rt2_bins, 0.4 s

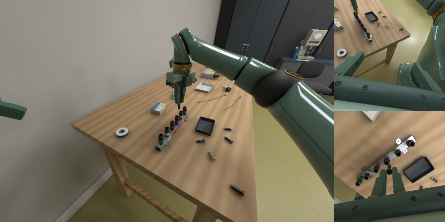R 660 -222 944, 0 1 -100, 28 -96 -1, 14. L 406 143 1082, 5 -77 -64, -100 -1 -6, 110. Camera 251 -28 1185, 79 -27 -55, -32 -95 0

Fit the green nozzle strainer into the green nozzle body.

0 83 174 127 128 128 128 227 128 128 128 128 128 128 0
